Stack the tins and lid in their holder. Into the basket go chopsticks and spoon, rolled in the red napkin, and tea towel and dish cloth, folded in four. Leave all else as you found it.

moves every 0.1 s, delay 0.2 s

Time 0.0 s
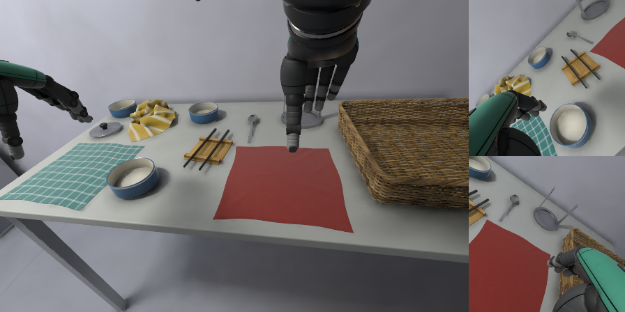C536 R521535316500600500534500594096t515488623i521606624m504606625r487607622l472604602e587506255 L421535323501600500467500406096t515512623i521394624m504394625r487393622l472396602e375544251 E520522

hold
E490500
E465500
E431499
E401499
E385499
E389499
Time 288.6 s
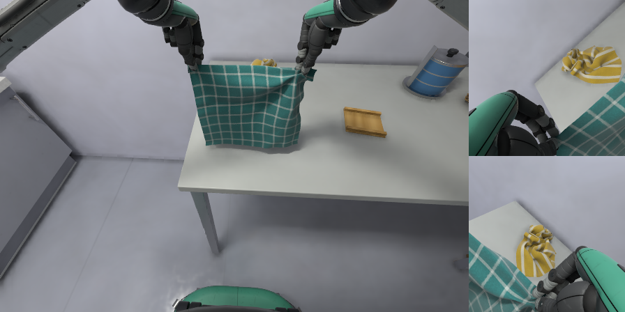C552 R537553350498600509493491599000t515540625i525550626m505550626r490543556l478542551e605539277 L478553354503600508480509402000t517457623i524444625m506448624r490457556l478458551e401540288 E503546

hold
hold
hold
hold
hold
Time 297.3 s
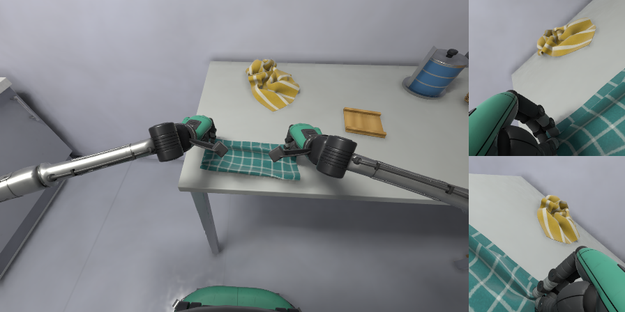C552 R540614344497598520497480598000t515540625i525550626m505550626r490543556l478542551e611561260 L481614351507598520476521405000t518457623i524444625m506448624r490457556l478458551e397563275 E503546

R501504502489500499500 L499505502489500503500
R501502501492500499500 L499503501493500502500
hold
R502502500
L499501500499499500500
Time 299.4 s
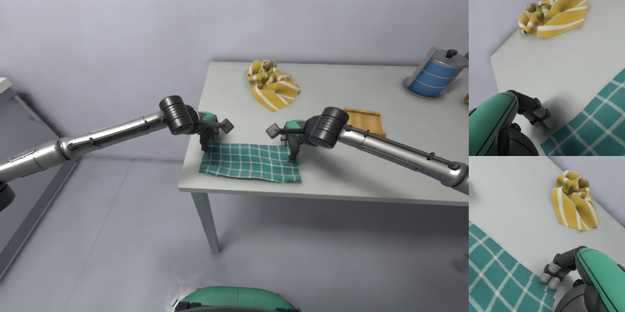C551 R541617348498600502497498600046t515513624i524574625m506574625r490540566l478539559e606560267 L482616356502600502475502403046t515488624i524427625m507427625r490460566l479461559e404560283 E503546

Rt501519497i499492498m500491498 Lt500493500
Rt500501500i500501500m500502500r500500501l500500501 L500502501500500500500t500493500
R500500501t500499501i500500501m500501501r500500502 Lt501493500
Rt500501500i500498500m500499500r500500499l500500499 Lt501494500
Rr500500497
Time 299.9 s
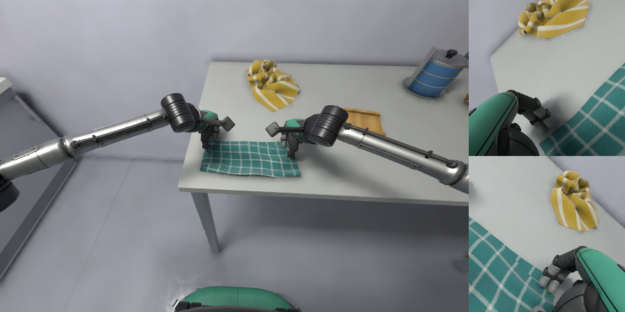C551 R541617349498600502497498600029t515526623i523570625m506569624r490540565l479539559e606560267 L482616357502600501475502403041t514482625i524427625m507427625r490460566l479461559e404560283 E503546

Rt500503500i500497500m500497500
Rr500500497l501501498
Rt499498501i500500501m500500501l500501498
R500494500m500499500r500501498 L501497500
R500486501i500499500m500499500r500501500e502492503 L500489501t501498499
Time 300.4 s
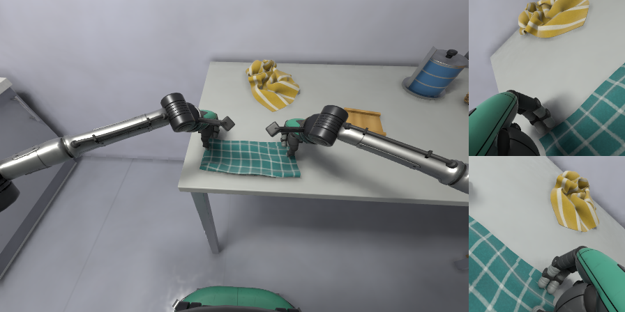C551 R541617349498600502497498600024t516528624i523566625m506567625r490540561l479540556e606560267 L482616357502600502475502403037t515479625i524427625m507427625r490460566l479461559e404560283 E503546

R501477502t500498501i501501500m500502501r500500504l500499504 L500479501t500500499
R502471501500499500500t500493501i501507500m500507501r500499505 L499471501t500502500
R505466502501498500500t500494500l501499503 L496467501501501500500
R508465502502496500500i500505500 L493465500502502500500
R510464503502495499500l500500501 L491465500502502500500e489484499
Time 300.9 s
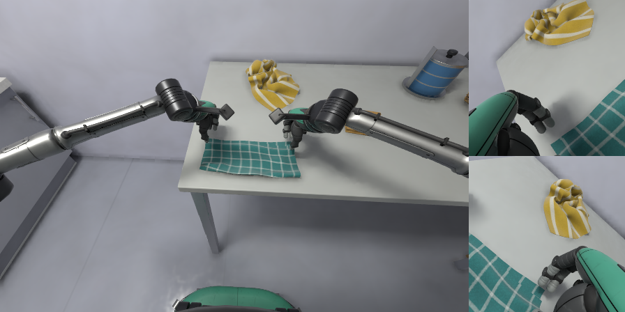C552 R542604349498600502496497600035t515522625i524572625m506572626r490540565l479539559e608555267 L481604357502600502474503403037t515479624i524427625m507427625r490460566l479461559e403556284 E503546

R512465502502494499500 L491465500502502500500e488483498
R514465503502494500500 L490465500502502500500
R515465503502495500500 L489465500502502500500
R515468502502495500500 L489468499501502500500
R514473502502496500500 L489472499501502500500
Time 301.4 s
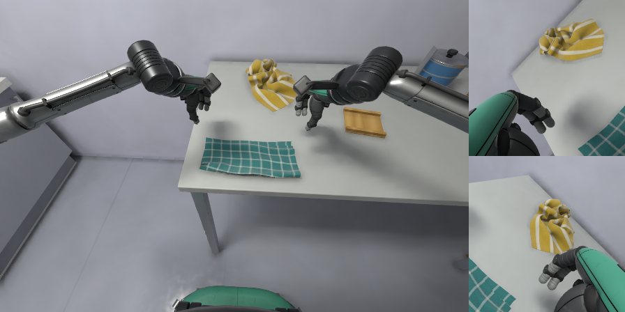C552 R548585351498600507486493599038t515521624i524573625m506573626r490540566l478539560e613548264 L476586357502600507471507405038t515479624i524427625m507427625r490460566l479461559e397548282 E503546

R511479502501497500500 L491478499501502500500
R508484502500498500500e504489498 L494484500
R505491501500498500500e503493498 L497491500
hold
hold
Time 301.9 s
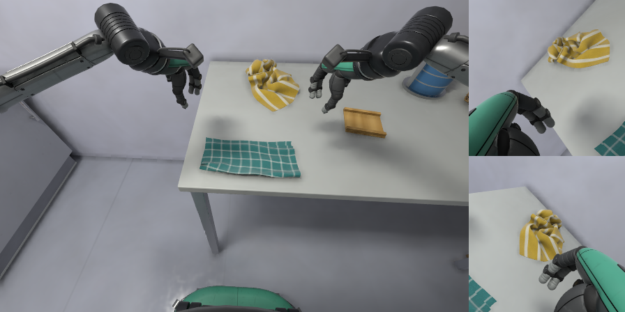C552 R554575352498600508480491598038t515521624i524573625m506573626r490540566l478539560e616542262 L472575357502600508468508405038t515479624i524427625m507427625r490460566l479461559e394545281 E503546

hold
B501500500
B505497500
B512493499
L501501502500500500500 B520489499
B526485498
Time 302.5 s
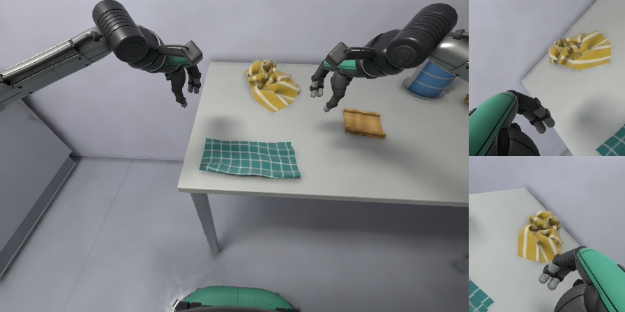C551 R554574352498600509480491598038t515521624i524573625m506573626r490540566l478539560e617543263 L472575357503600508468509405038t515479624i524427625m507427625r490460566l479461559e395545282 E503546

L501502503500500500500 B531482498
B535480498
B536479498
B535480497
B533481497
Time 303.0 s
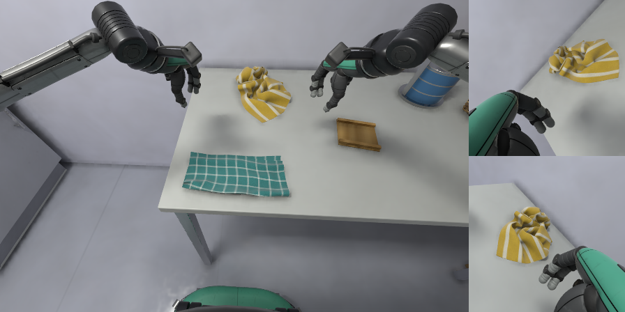C552 R554575352498600508480491598038t515521624i524573625m506573626r490540566l478539560e616543262 L471575357503600508468509406038t515479624i524427625m507427625r490460566l479461559e394545280 E503546

B530483498
B524486499
B517490499
L499498497 B510495499
hold
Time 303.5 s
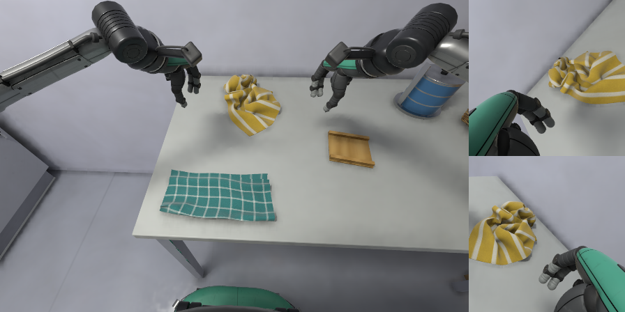C552 R554575352498600508480492598038t515521624i524573625m506573626r490540566l478539560e616543261 L471576357502600508468508405038t515479624i524427625m507427625r490460566l479461559e393545280 E503546

R498498497
hold
hold
hold
hold
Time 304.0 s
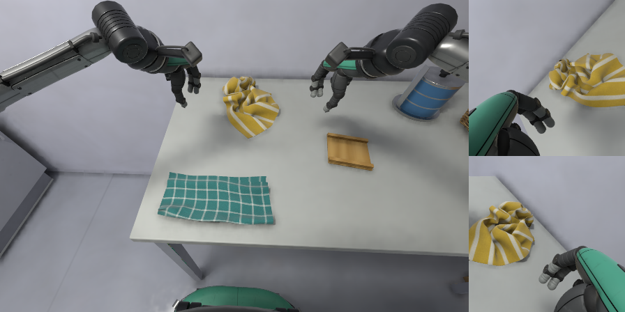C551 R554575352498600509480491598038t515521624i524573625m506573626r490540566l478539560e616543262 L472575357503600508468509406038t515479624i524427625m507427625r490460566l479461559e394545281 E503546

hold
hold
R503499499 L506501501500497500500t500502500i500499500m500499500
R507499499501499500500 L513504504500493500500
R511499498502497501500 L520508507499489500500
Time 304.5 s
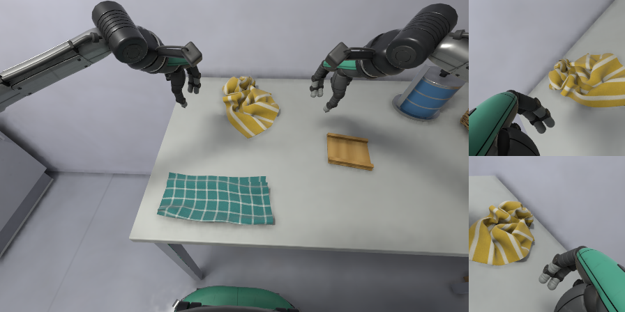C552 R554575352498600508480491598038t515521624i524573625m506573626r490540566l478539560e617543262 L472575357502600508470509405038t515480624i524427625m507426625r490460566l479461559e395545281 E503546

R515499498502497501500 L523510508499487500500
R518499497502497501500 L526513508499485500500
R520498496502497500500 L527514509499484500500
R521497495502497500500 L527516509499484500500
R523497495502497501500 L526517509499484501500
